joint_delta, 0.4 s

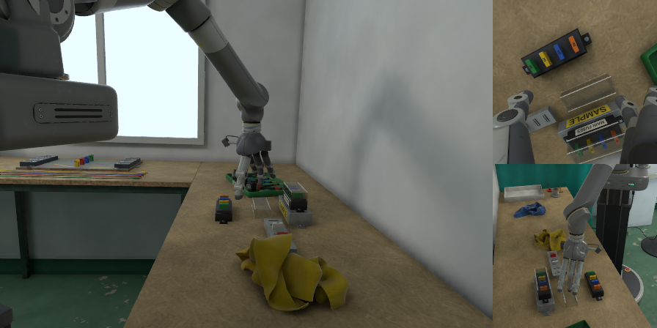R joints -7 62 -26 80 20 51 -40, 705 -109 96, 4 -1 -100, 100 -6 4, 152, tips 0 -90 176, 30 124 157, 0 87 178, -30 125 157. Torso joints 886. Base. Camera -237 -450 338, 92 35 -17, 36 -93 3

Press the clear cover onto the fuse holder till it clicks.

R549523542426433541357500t500500500i500500500m500500500r500500500 B500500500
